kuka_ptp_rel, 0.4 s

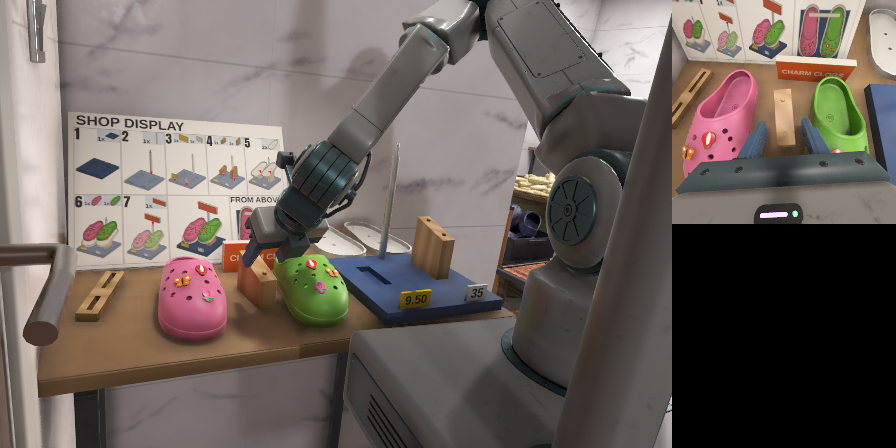R joints 11 49 58 137 51 -58 129, 468 243 886, 65 16 -74, 25 -97 1, 50. Torso joints 525. Camera -249 420 1159, 89 -36 -27, -35 -93 11

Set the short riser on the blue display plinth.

PTP_REL {A1 -1.05, A2 4.24, A3 -3.21, A4 -3.92, A5 -3.32, A6 0.65, A7 -0.86}
